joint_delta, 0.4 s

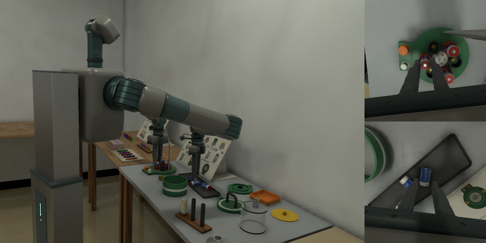R joints 72 30 -93 99 -108 80 -41, 581 -127 813, 0 0 -100, 93 37 0, 34. L joints 87 31 -116 109 78 -66 -9, 533 145 820, -1 1 -100, 100 0 -1, 25. Torso joints 747. Base. Camera -546 -1138 1348, 70 70 -16, 71 -70 4

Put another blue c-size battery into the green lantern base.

R496499498496496496499500 L500500500501500500500475 B500500500
